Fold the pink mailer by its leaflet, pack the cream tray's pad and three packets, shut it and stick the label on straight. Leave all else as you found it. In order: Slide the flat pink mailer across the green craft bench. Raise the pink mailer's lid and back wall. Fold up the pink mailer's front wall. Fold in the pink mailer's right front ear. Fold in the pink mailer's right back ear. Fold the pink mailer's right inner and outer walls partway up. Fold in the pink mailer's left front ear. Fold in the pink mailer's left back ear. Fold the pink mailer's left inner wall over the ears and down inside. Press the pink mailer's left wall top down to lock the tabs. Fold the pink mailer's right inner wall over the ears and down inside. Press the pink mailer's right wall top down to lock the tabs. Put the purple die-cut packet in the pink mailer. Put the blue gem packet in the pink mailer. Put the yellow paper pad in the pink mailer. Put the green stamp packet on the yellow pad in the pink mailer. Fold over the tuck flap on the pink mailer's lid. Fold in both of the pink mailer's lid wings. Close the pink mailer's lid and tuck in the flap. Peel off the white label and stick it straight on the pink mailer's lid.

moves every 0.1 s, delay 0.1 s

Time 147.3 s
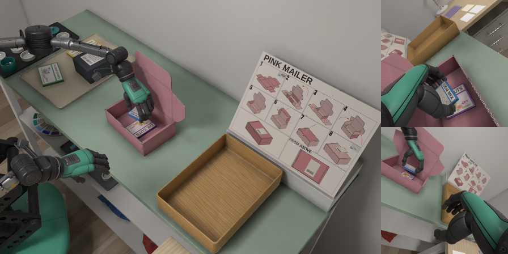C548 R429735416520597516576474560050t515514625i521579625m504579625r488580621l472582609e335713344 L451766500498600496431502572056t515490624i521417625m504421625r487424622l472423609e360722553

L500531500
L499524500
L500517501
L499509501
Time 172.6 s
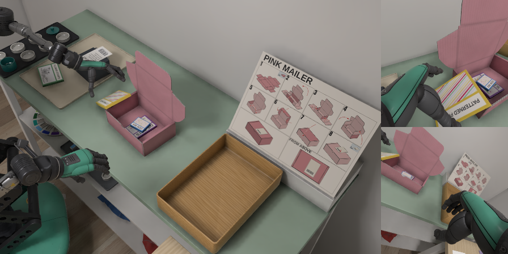C548 R429735416520597516576474560050t515514625i521579625m504579625r488580621l472582609e335713344 L421764533541580457418511443096t515523617i521387621m504383619r487383616l473388597e312728590

L506516493499499499500i500495496
L505513493i501495496
L505512494i501496497
L505511494i501496497
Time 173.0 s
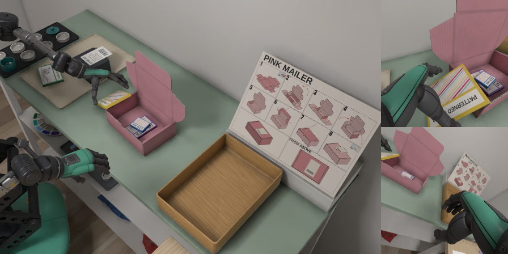C548 R429735416520597516576474560050t515514625i521579625m504579625r488580621l472582609e335713344 L423769531542580456419511443096t515523617i521385620m504383619r487383615l473388597e314732589

L504507496i500496497
Li500496497
Li500496497
Li500496497
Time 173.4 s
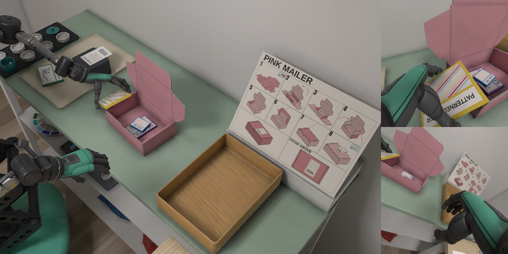C548 R429735416520597516576474560050t515514625i521579625m504579625r488580621l472582609e335713344 L425772529542580456419511443096t515523617i521385620m504383619r487383615l473388597e316734587

Lt500498501i500504502m500502502r500501501l499506504
Lt500495502i500514505m500505503r500504503l499511507
Lt500495503m500505503
Li500504501m500506503r500505503l500504503
Lt500501500m500505503r500505503l500504502
